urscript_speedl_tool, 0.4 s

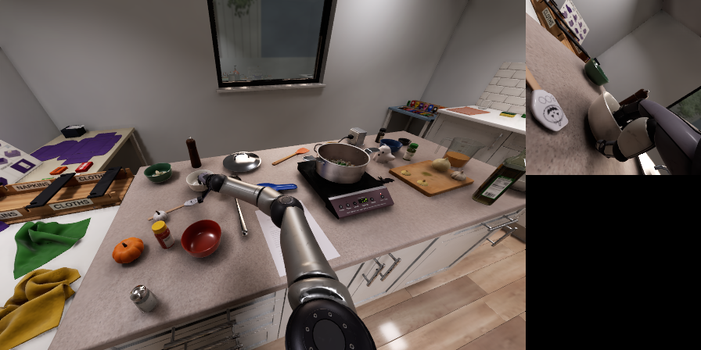R -273 518 631, -27 89 37, -62 -45 65, 27, tips 12 19 105, 18 59 105, 3 59 106, -10 59 102. Base. Head -51 35. Camera 1467, 0 58 81, 100 0 0

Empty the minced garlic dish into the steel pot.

speedl(in_tool([0.006, 0.022, -0.115, 0.00, 0.00, 0.00]), a=5)
rq_move(170)
set_thumb([0.000, 0.000, 0.000])
set_index([0.000, 0.000, 0.000])
set_middle([0.000, 0.000, 0.000])
set_ring([0.000, 0.000, 0.000])
set_base([0.000, 0.000, 0.000])
set_head([0.00, 0.00])
